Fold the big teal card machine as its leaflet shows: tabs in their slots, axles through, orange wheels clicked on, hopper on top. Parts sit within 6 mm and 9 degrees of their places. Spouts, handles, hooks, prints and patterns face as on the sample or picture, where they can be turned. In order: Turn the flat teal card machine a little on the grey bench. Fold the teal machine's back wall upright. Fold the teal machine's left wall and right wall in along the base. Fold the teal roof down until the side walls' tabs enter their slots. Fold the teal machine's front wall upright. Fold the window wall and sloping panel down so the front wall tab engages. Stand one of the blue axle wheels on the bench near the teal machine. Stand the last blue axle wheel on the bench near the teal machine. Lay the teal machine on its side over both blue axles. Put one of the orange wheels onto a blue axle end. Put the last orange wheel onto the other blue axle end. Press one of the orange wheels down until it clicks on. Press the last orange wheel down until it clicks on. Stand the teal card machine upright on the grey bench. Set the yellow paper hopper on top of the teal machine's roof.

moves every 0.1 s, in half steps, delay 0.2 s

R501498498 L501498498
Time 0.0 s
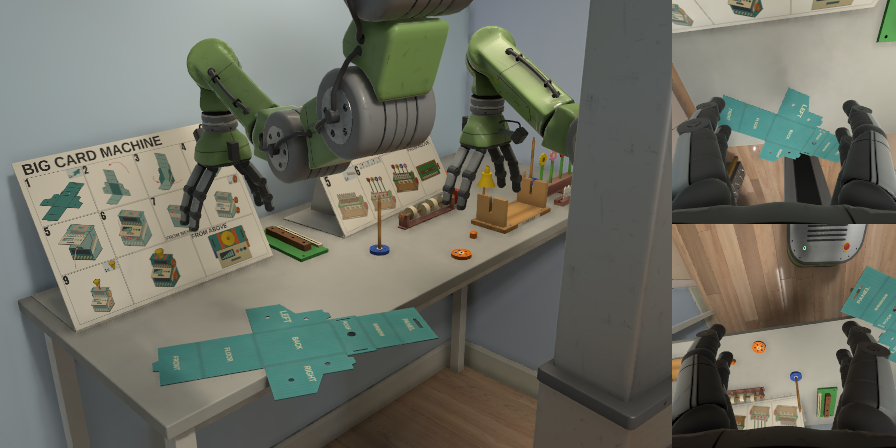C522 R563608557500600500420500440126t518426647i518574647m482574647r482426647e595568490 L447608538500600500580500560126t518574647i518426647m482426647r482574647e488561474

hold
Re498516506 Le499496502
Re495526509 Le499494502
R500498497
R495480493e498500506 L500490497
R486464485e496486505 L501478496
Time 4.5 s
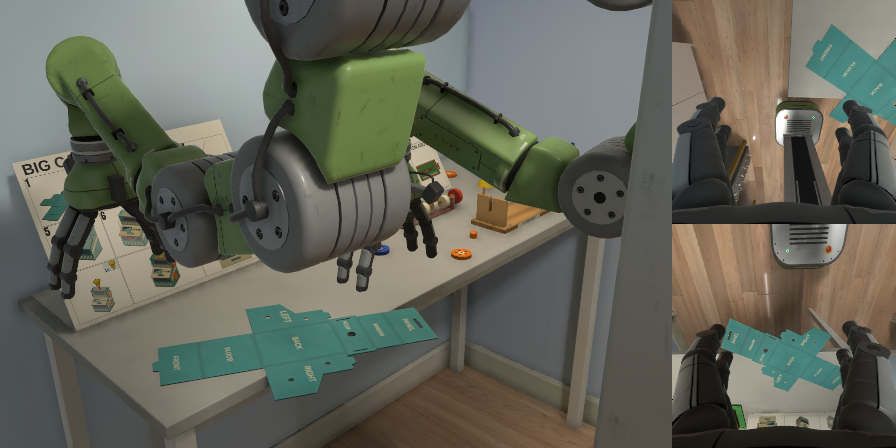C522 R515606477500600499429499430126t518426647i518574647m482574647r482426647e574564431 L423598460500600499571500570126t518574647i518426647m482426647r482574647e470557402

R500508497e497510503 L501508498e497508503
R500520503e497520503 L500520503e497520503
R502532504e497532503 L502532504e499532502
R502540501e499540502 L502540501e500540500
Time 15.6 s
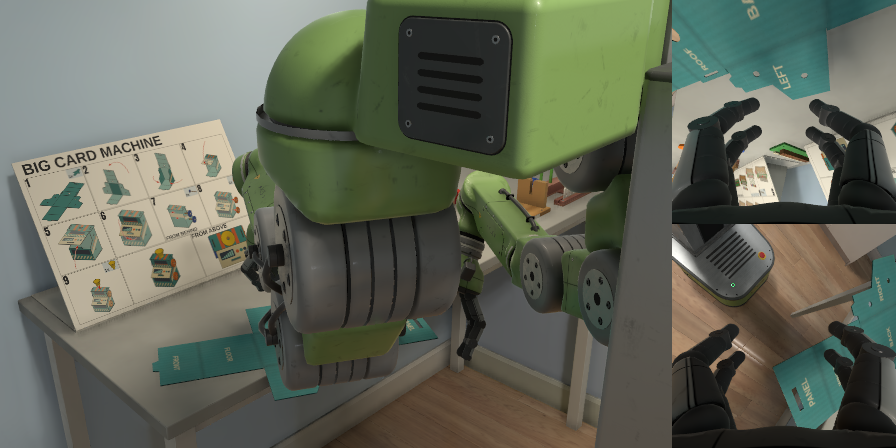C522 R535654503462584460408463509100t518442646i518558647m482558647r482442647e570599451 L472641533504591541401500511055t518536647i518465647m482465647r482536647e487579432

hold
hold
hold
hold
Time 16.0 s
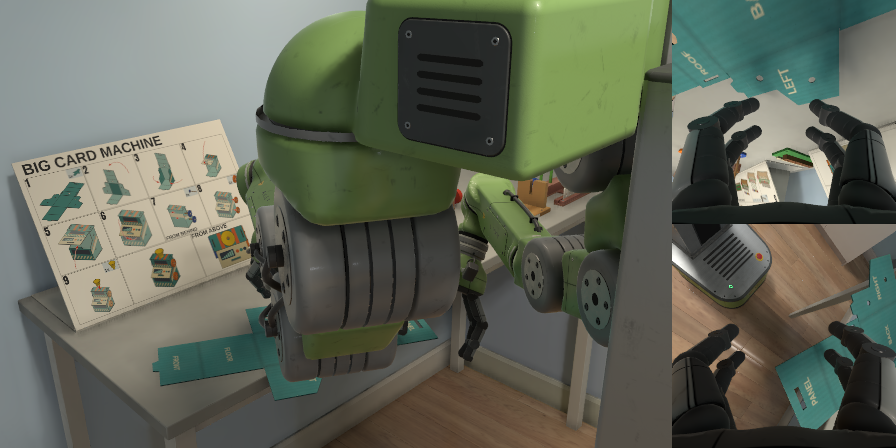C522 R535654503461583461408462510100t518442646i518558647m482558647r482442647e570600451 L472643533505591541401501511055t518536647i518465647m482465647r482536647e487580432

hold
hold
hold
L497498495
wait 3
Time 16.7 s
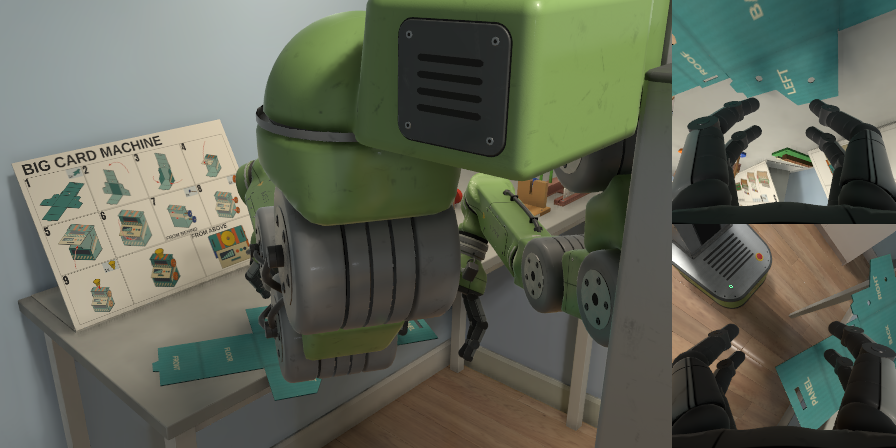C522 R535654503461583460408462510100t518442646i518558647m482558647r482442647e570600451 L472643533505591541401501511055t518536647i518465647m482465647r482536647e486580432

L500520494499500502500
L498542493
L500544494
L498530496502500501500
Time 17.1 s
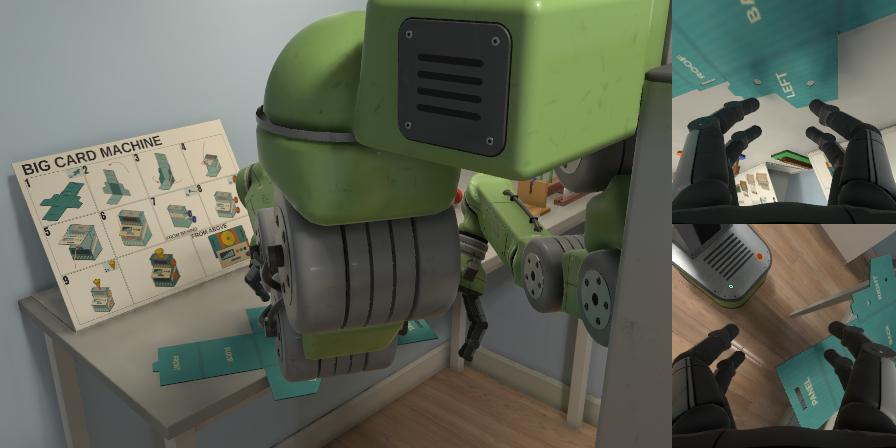C522 R535654503461583461408462510100t518442646i518558647m482558647r482442647e570600451 L472647532505592540401500511055t518536647i518465647m482465647r482536647e486581432

L501520496
L501514496
L501508496
hold
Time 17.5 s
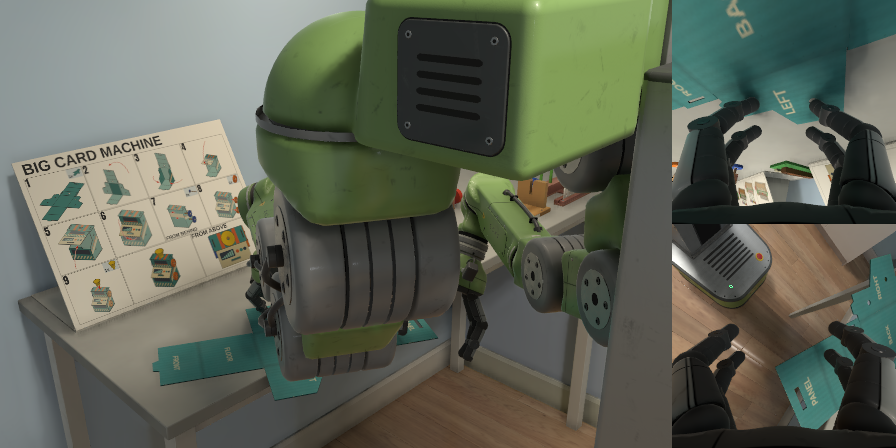C522 R535654503461583461408462510100t518442646i518558647m482558647r482442647e570599451 L472652532504591541401499511055t518535646i518465647m482465647r482536647e486583432

L497508495500494500500
L494506495498490499500
L492506491500486497500
L489506491501484498500
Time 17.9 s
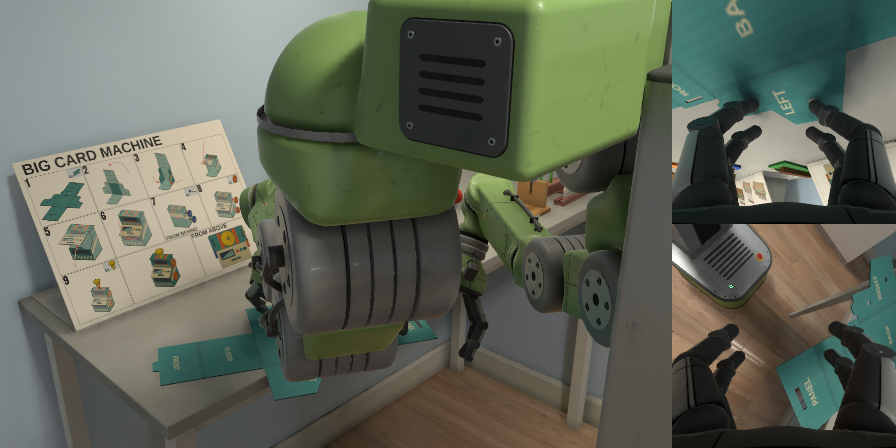C522 R536654503461583460408462510100t518442646i518558647m482558647r482442647e570600451 L471652532502591541400499508055t518535646i518464647m482465647r482536647e487583432

L489506488500480500500t501501501
L489506488498478499500t501502501i500501500
L489508488498476499500
L489508488498476499500
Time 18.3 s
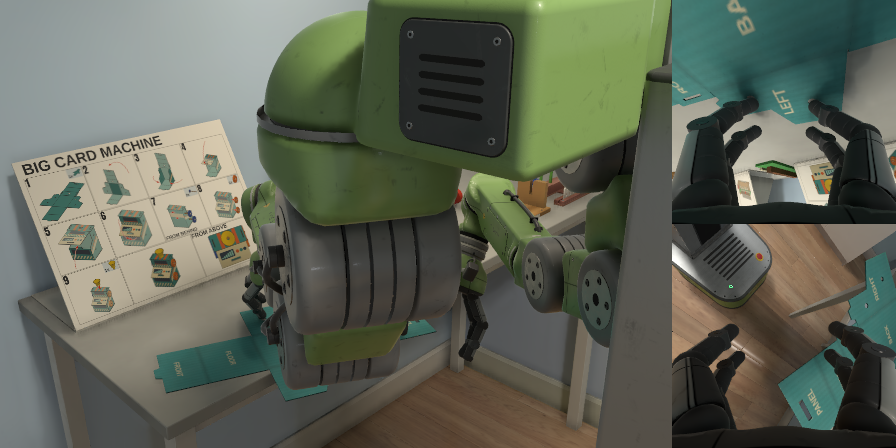C522 R536654503461583461408462510100t518442646i518558647m482558647r482442647e570600451 L469652531497591541400499494055t518534646i518464647m482465647r482536647e487585431

L489508488500476500500
L489508485500478500500
L490508484498478499500t501503501
L491508487498478499500
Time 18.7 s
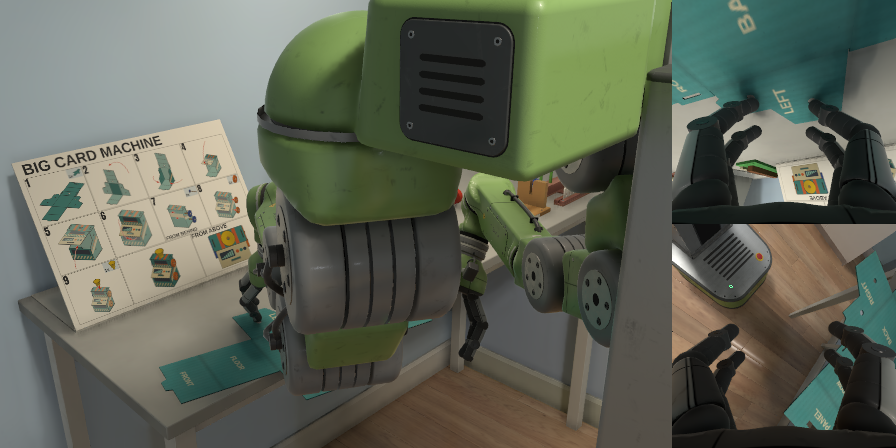C522 R536654503461583460408462510100t518442646i518558647m482558647r482442647e570600451 L466652530490591540403499478055t518535647i518464646m482465647r482536647e488585429

L492508488500482500500
L493508486500486500500
L495508488500488497500t501502500
L496508489500490497500
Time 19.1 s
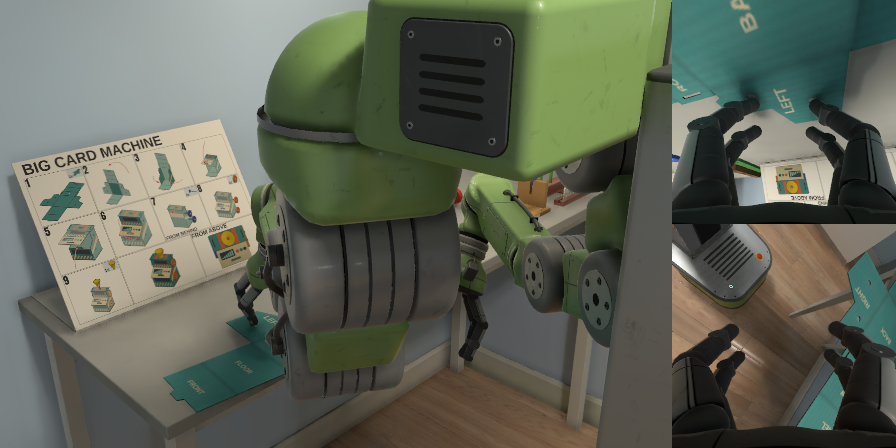C522 R536654503461583460408462510100t518442646i518558647m482558647r482442647e570600451 L465652528485591539406499465055t518536647i518465646m482465647r482536647e489586429

hold
hold
hold
hold
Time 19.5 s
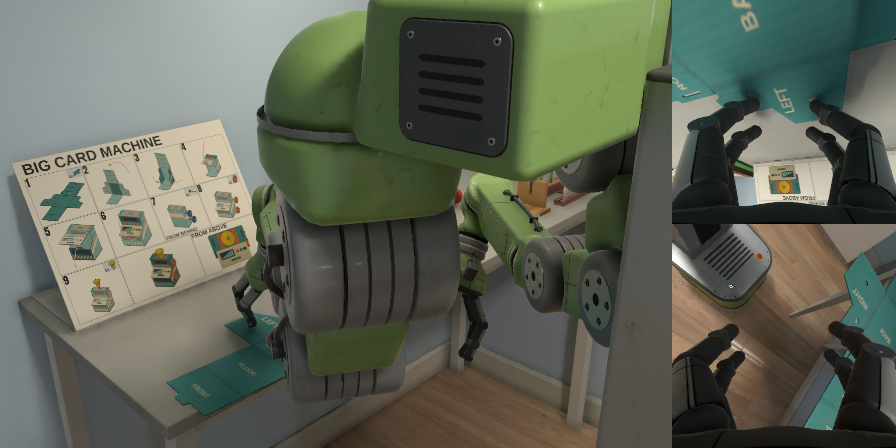C522 R536654503461583461408462510100t518442646i518558647m482558647r482442647e570600451 L464652528484591538408500462055t519536647i518465647m482465647r482536647e489586428

hold
hold
Li500499501
Lt500501500
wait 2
R499508492492508503500 L498496493t500507500i500492500m500494500r500506500
R497518485481516507500 L498486490497498500500t500515500i500485500m500489500r500511500
R495526475471524512500 L496474480496496499500t500520499i500482499m500484500r500516500
R493528468467528514500 L492472461491492495500t500513500m500485500r500514500
R488530458463528515500 L485484434485486490500t500505500
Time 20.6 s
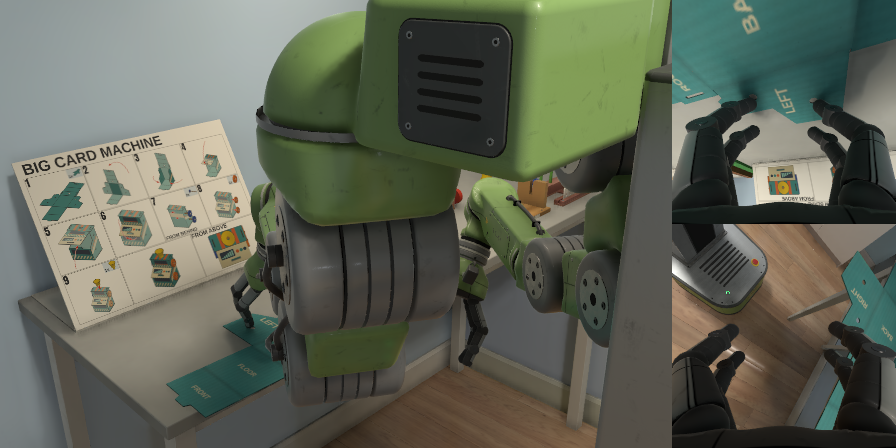C522 R535656501455578456411460521100t518442646i518558647m482558647r482442647e571600452 L464650526484592537408499461075t518546647i518456647m482458647r482542647e489585427

R480528453460528518500 L480496414479480484500i500497500
R474528451460526518500 L477504404476478485500r500502500
R471528448460526518500 L476506402475478483500
R472528447460526521500 L479506402475478483500
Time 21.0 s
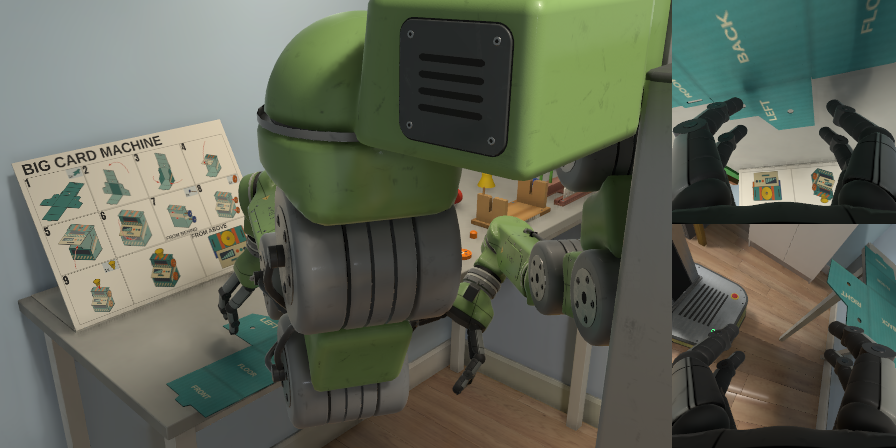C522 R531662492437557448423460550100t518442646i518558647m482558647r482442647e573602451 L460648512488596524413502451093t518555647i518446646m482446647r482554647e487584421

R471528445460526521500 L479506405475478483500
R464528447462526520500 L481510418478482486500
R453528454463526518500 L486512437482486490500
R433520474473518513500 L490516462
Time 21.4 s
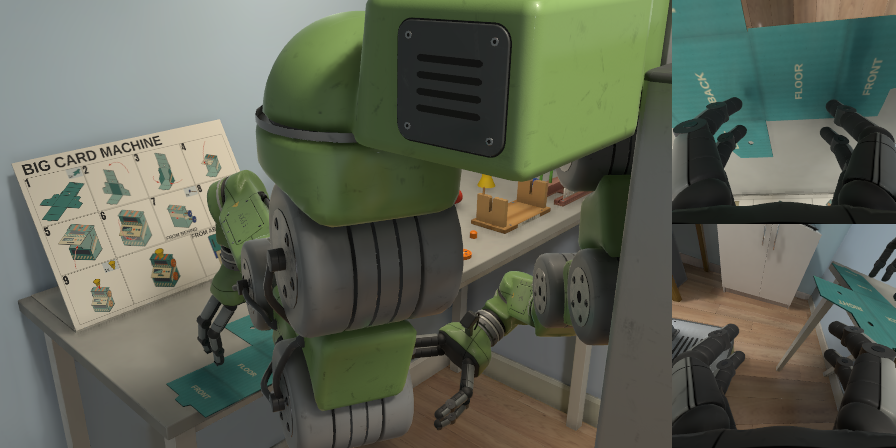C522 R524668481420531449440468574100t518442646i518558647m482558647r482442647e573607448 L456649492496600506422501437093t518555647i518445646m482445647r482554647e483582415

R417512495486510507500 L496520483494498498500
R413506509496504502500 L500520494
R419504514 L501518498
R439500513
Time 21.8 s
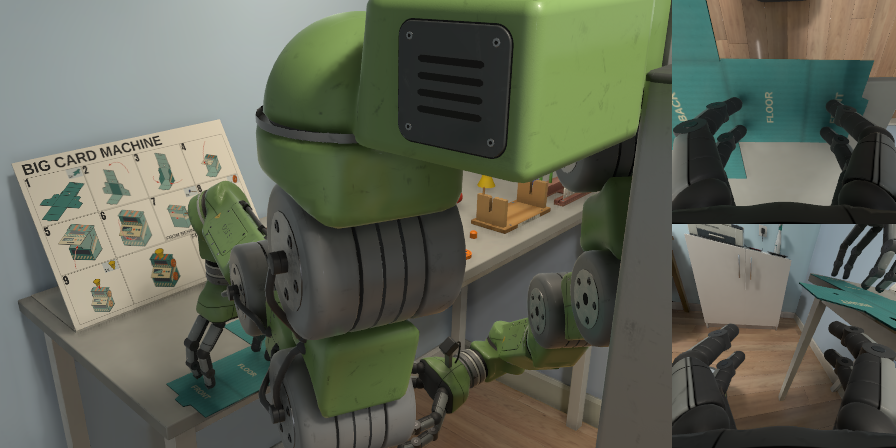C522 R508671477413515454452478585100t518442646i518558647m482558647r482442647e570612449 L454653485500600500425500434093t518555647i518445647m482445647r482554647e482583414

R457500510 L501510496
R476500506
hold
R498498499
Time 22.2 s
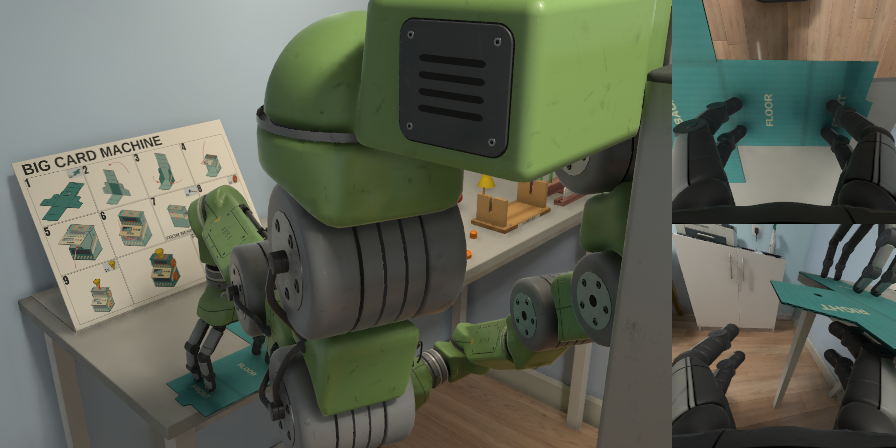C522 R497672480413515454452478585100t518442646i518558647m482558647r482442647e567613452 L454654486500600500425500434093t518555647i518445646m482445647r482555647e482583414

hold
hold
hold
hold
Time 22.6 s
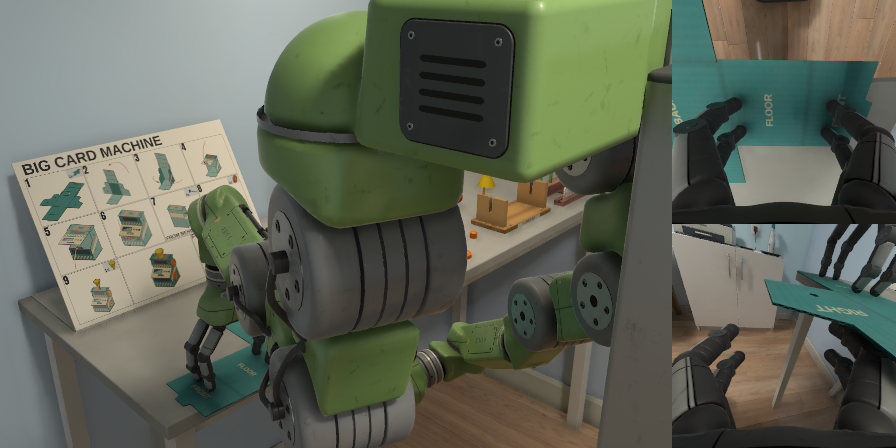C522 R496672480412515454452478585100t518442646i518558647m482558647r482442647e567613452 L454654486500600500425500434093t518555647i518445646m482445647r482555647e482583414

R499498502
hold
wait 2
R501476498500494500500t500495500i500505500m500505500r500495500e501498496 L501512496i500501501
R504452498500488500500t500490500i500510500m500510500r500490500e502494491 L501514496
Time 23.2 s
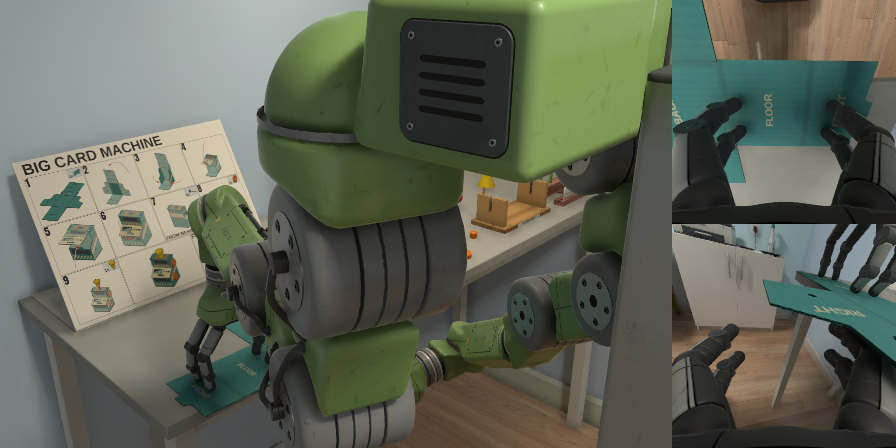C522 R496672481412515454452477585100t518442646i518558647m482558647r482442647e567613452 L454654486500600500425500434093t518555647i518445646m482445647r482555647e482583414

R506440500503486500500t500488501i500515500m500515500r500485500 Le500516500
R505442497503484500500t500482497i500520496m500517497r500483497 L501516496
R503438500500484500500t500483494i500525490m500517493r500483493
R500440503500484500500t500481490i500529483m500517490r500483490
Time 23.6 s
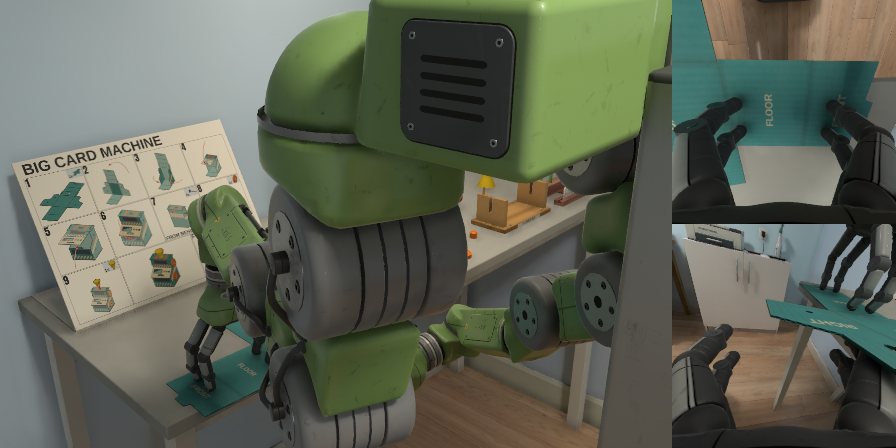C522 R497662480416516448445477580122t518430647i518568647m482571647r482429647e567610451 L454654486500600500425500434093t518554647i518445647m482445647r482555646e482584414

R484440521502484501500t500485490i500529479m500514490r500486490e485484529
R463446540503484500500i500524480
R440464560500486497500t500497497
R424480572495492493500i500509491m500502499
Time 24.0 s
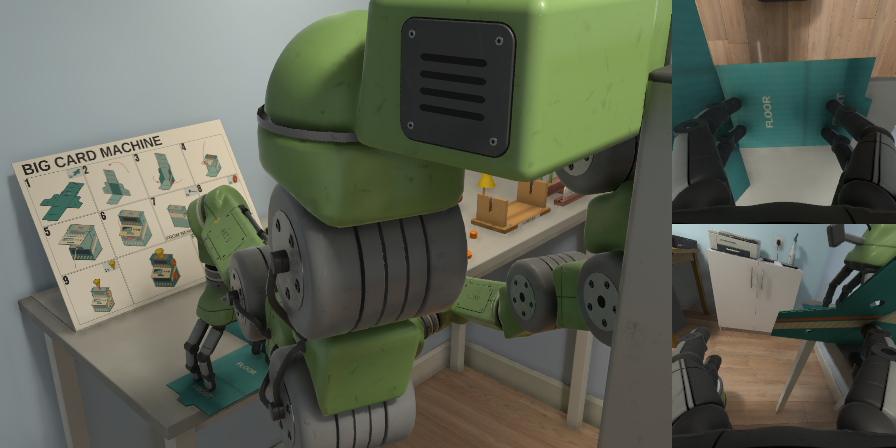C522 R496650483423517439436477573126t518409636i518598632m482589637r482411637e564606457 L454654486500600501425500434094t518554647i518445647m482445647r482555646e482585414

R416488570488498487500 Lr500499500
R416490557482504481500t500501500i500510491 Lr500498501
R428488525479506484500i500509491
R441488494481506491500i500508492 Li500502500
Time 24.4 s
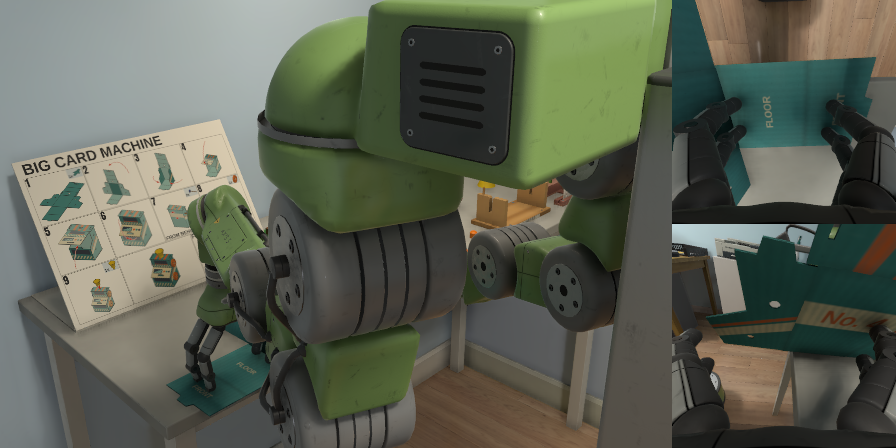C522 R480646497428517433431486571126t518407635i518595633m482592635r482409635e552601477 L454654486500600501425500434094t518554647i518445647m482445647r482555646e482585414

R454488476486504498500
R465490473489502501500i500505496
R480494480i500504497 Li500503501m500501500
Lm500499500
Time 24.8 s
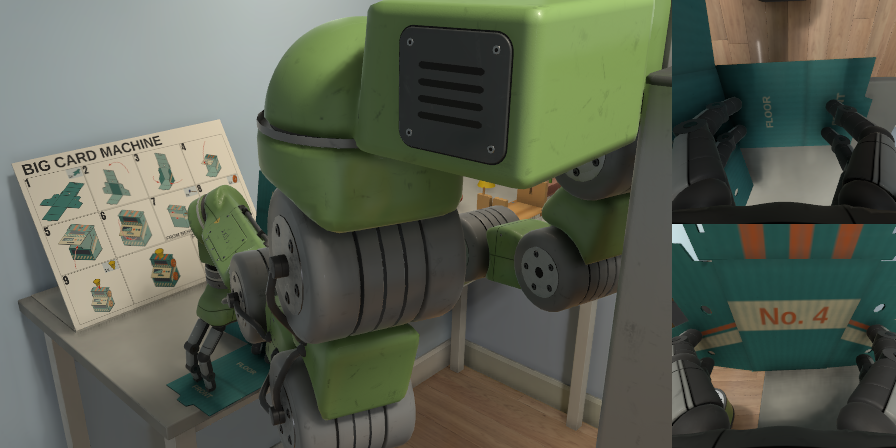C522 R469643496427512433432499573126t518407634i518593634m482592635r482409635e547601478 L454654486500600501425500434094t518554647i518445646m482446647r482555647e482585414

Rt501502502 L504516495497500500500i500501501
Ri500503497 Li500501500m500497499
Lm500496499
Ri500502498
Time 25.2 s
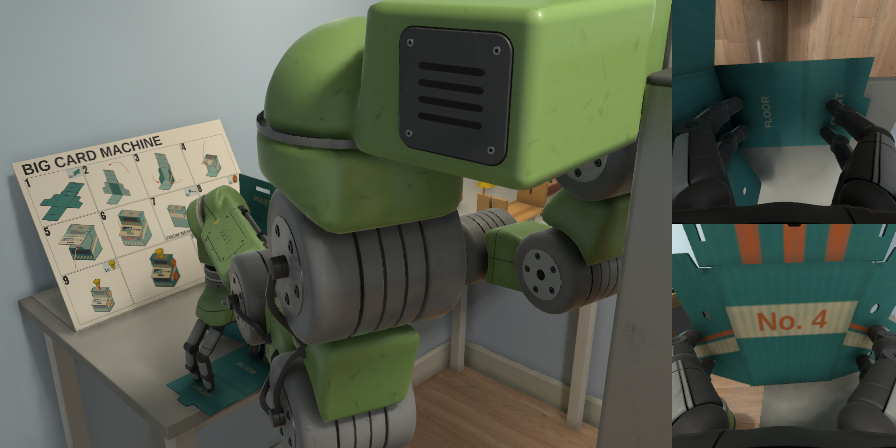C522 R467642495427511433432500574126t518407634i518593634m482592635r482409635e547601477 L454654486499600501425500434093t518555647i518446647m482448647r482554647e482585413

Rt500503501 Lm500495499
Lm500494499
hold
Lm500493499
R497498497500500500500t500503502i500498501m500498501r500502502 Lr500501500
R490492494496498505500t500508506i500491506m500492506r500508506e493506502 Lm500492499e499502504
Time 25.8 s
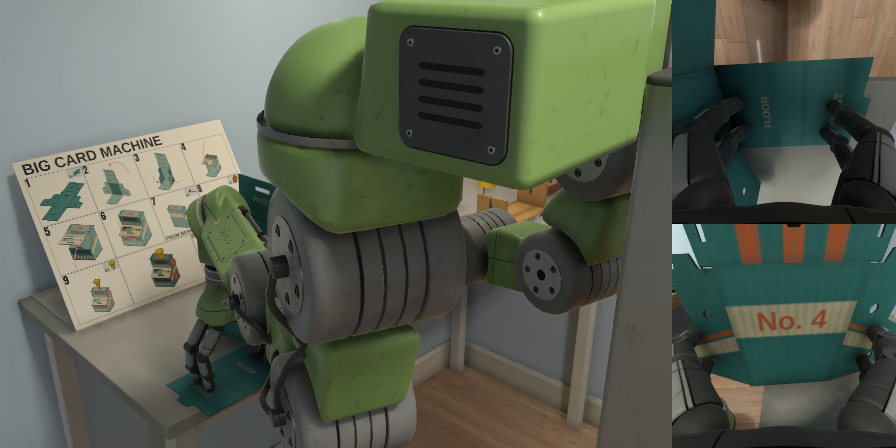C522 R467642495427511433433500574126t518408634i518593634m482592635r482409635e547601477 L454654486499600501425500434093t518555647i518445646m482448647r482554647e482585414

R481486489493494508500t500511508i500488509m500488509r500511508 Li500501501
R478482486492494509500t500511508i500488509m500488508r500512508 Lm500491499
R479484487493494508500t500501500i500498501m500497501r500511507 Lr500502500
R485488487495496506500t501500500i500497501m500495502r500502501 Lm500491499
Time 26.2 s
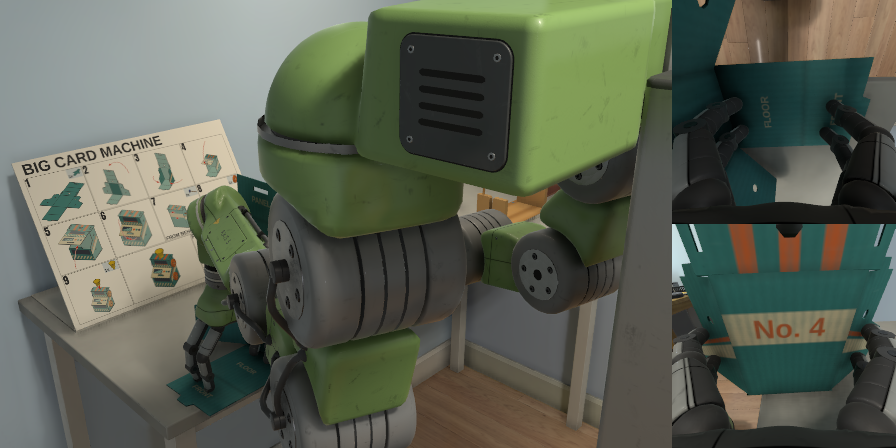C522 R464640493428504431431500572126t518416641i518586640m482584641r482417641e545601478 L454654486499600501425500434094t518555647i518445647m482448647r482553646e482585413

R488490490495496506500t500503501i500491503m500490504r500506502 Lm500490499
R492494493
R494496495497498503500t500505502i500492504m500490505r500507503 Lm500490499r500503501
R497498495i500495503m500493504r500506503 Lm500490499
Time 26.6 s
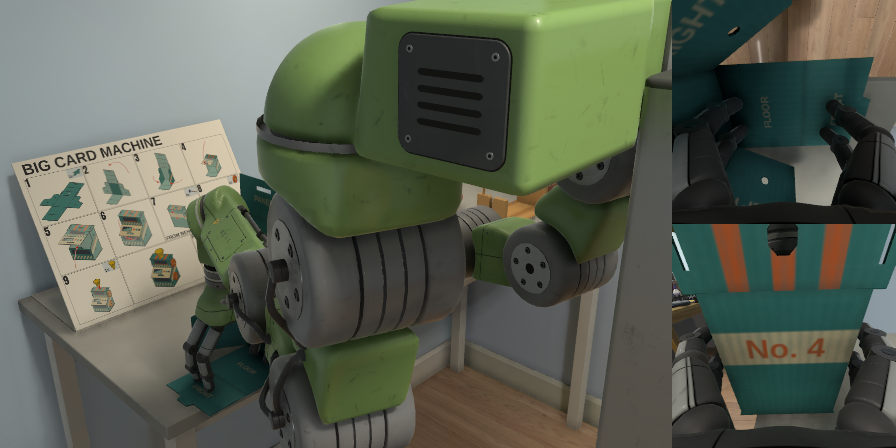C522 R461638492430499429429500570126t518419642i518579643m482578644r482421643e542601480 L454654486500600501425500434093t518555647i518445647m482447647r482553646e482585414

R497496497t500507504i500491505m500489505r500511505
R497496497499500502500t500507504i500490505m500488505r500512505 Lr500503500
Rt500510505i500488505m500485505r500514505 Lm500490498
Rt500509503i500488504m500485504r500514504 Lr500504500
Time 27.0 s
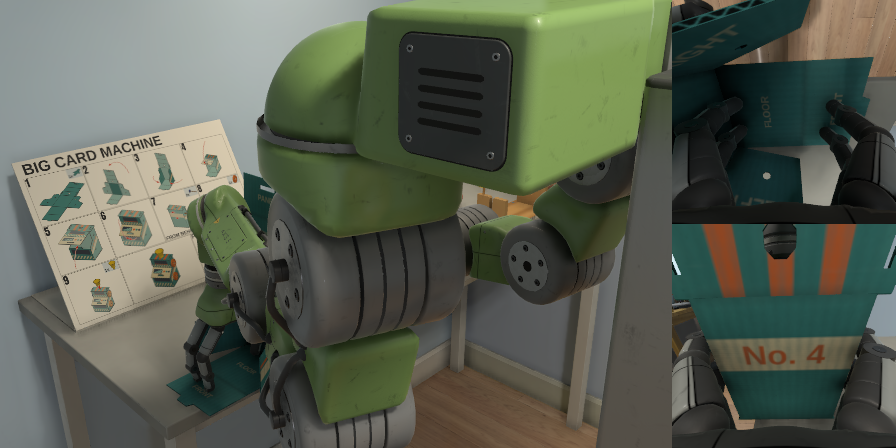C522 R461637492430498428428500570126t518425645i518572647m482571647r482428646e541600480 L454654486499600501425500434093t518554647i518445647m482446647r482553647e482585414

Rt500508503i500487504m500485504r500515505 Lr500504500
Ri500486504m500484504r500515505
Rt500506502i500485504m500483504r500516504
Rt500508502i500484504m500482504r500518504 Li500501500r500505500
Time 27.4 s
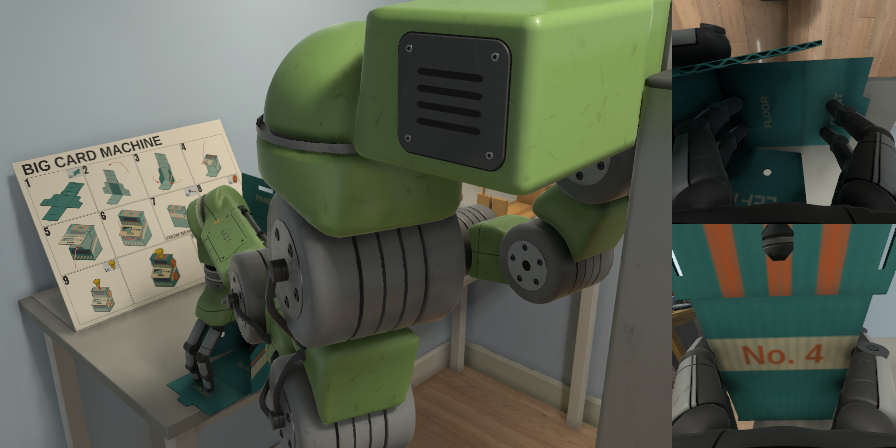C522 R461637492430497429428500570122t518430647i518568648m482567648r482431648e541600480 L454654486499600501425500434093t518554647i518445647m482446647r482553647e482585414

Rm500482504
hold
Lm500489497r500505499
Lr500506499
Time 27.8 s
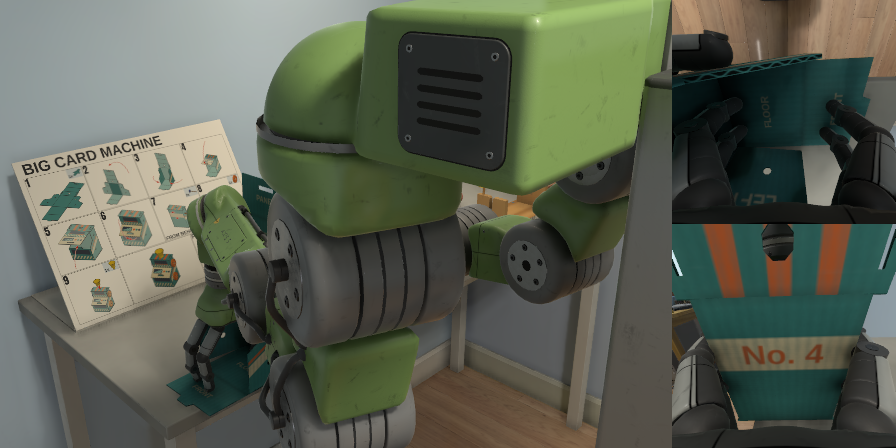C522 R461637492430497429429500570118t518432648i518566648m482565648r482434648e541600480 L454654486499600501425500434093t518554647i518445647m482446647r482553647e482585413

Rt500509503i500481504m500479504r500520505 L504510495t500503500i500499500m500486497r500509499
Rt500512503i500476504m500474504r500525505 L499484492497494500500t500508500i500492500m500480496r500514499e499500502
Rt500513503i500476504m500474504r500526505 L494452489497488500500t500513500i500485500m500473495r500520498e497498497
Ri500478504e497500500 L491412489500490500500t500516500i500482500m500470493r500515500e495492496
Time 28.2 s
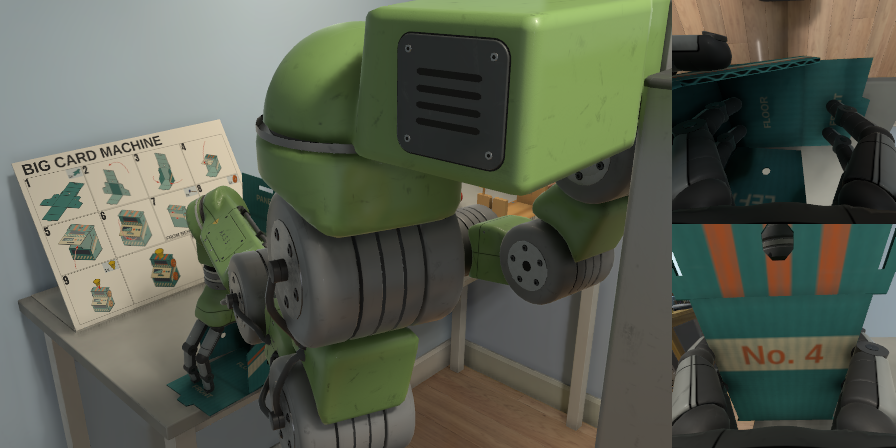C522 R461637492430498429429500570115t518432648i518564649m482563649r482434648e542601480 L453653485500600500426500432099t518558647i518443646m482440646r482562646e482585413

Re497498503 L493390486500494500500t500511500i500488500m500475492r500507501e496484499
L495382485t500506500m500482493r500500502e495468503
L497382485502500501500t500502500m500488494r500497501e496462502
L507390477508502509500m500493496e513472482
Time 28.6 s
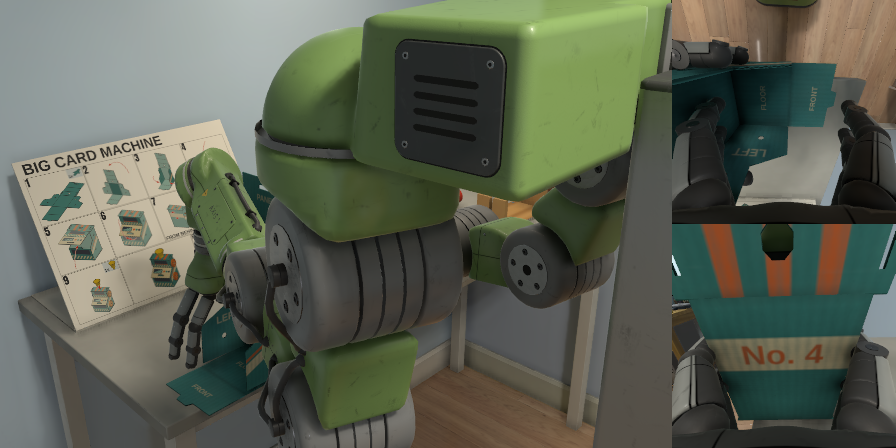C522 R461637492430498429429500570112t518434648i518562649m482562649r482435648e542600480 L451633482500600499430499428126t518573647i518426646m482417643r482576646e482582412

L522404466514502520500m500499499e534494455
R505500494e497500503 L538434453521504531500m500509505e549538437
R508500491501502498500e499502502 L547462448524506537500m500513506e557572425
R509500489501504498500 L551476444526506541500m500512505e560582415
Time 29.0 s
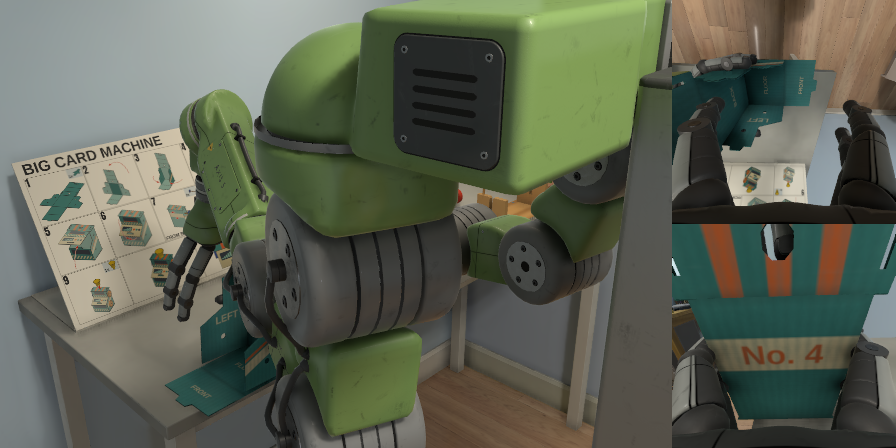C522 R461637491430497428428500570112t518434648i518562649m482562649r482435648e541600480 L455614476486599510429497429126t518574647i518426647m482413641r482574647e488582403

R508500488e510508488 L554480444529504543500m500508503e559584408
R505498491500502500500 L556482445532504546500
Re510526482 L558486455537504546500
R501500498500502500500 L559498474541504541500
